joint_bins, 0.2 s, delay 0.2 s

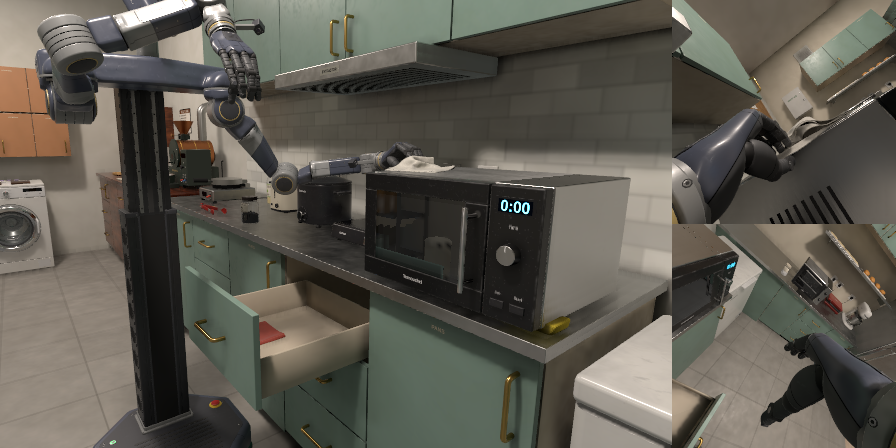R joints 0 109 -72 69 67 -99 64, 538 61 1362, 0 0 -100, 100 0 0, 96, tips 15 -12 123, 21 106 124, 4 106 125, -13 107 122, -28 104 102. L joints 80 45 -35 58 120 -57 -88, 529 598 1195, 88 -9 -47, -47 5 -88, 13, tips 15 -32 124, 21 -61 125, 4 -59 125, -12 -60 122, -27 -61 110. Torso joints 743. Camera 1411 -347 1271, -78 59 -19, 60 80 0

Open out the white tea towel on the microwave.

128 128 128 128 128 128 128 255 128 128 128 128 128 128 128 128 128 128 128 128 128 128 128 129 127 128 129 128 127 128 2 128 125 128 128 130 128 128 131 128 128 131 128 128 131 128 128
